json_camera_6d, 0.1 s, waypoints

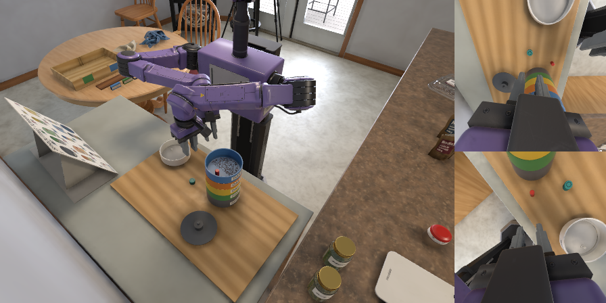R -68 -61 1079, 15 90 41, -91 28 -30, 26. L -131 -9 907, -1 68 73, 76 -47 44, 24. Base. Camera 878, 2 -68 -73
{"right": {"position": [-0.068, -0.061, 1.079], "rotation": [0.384, 0.335, -0.860, -0.912, 0.285, -0.296], "gripper": 0.026}, "left": {"position": [-0.131, -0.009, 0.907], "rotation": [-0.646, -0.563, 0.515, 0.763, -0.469, 0.444], "gripper": 0.024}, "base": [0.000, 0.000, 0.000]}

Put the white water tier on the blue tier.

{"right": {"position": [-0.068, -0.057, 1.088], "rotation": [0.396, 0.336, -0.854, -0.906, 0.297, -0.303], "gripper": 0.026}, "left": {"position": [-0.189, -0.006, 0.973], "rotation": [-0.640, -0.571, 0.514, 0.769, -0.459, 0.445], "gripper": 0.024}, "base": [0.000, 0.000, 0.000]}
